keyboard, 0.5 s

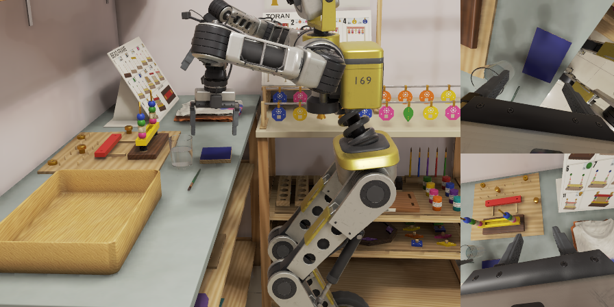R -161 355 2063, -59 81 -2, -3 0 100, 60. L -67 500 1766, -8 100 1, 99 8 12, 108. Base. Camera 591, -1 31 95, 100 4 0

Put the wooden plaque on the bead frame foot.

L> d2 f27 k1 e8 l4
